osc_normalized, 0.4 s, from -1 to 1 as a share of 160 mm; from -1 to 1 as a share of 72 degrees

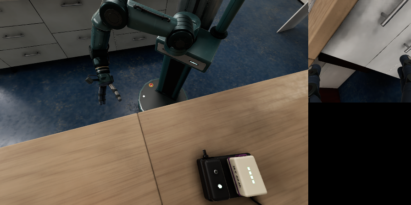R 487 -153 158, 63 62 -47, 24 -73 -64, 106, tips 0 -64 122, 10 63 123, -10 62 123. Camera 665 115 758, -41 -13 -90, -46 88 9

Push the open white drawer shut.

done
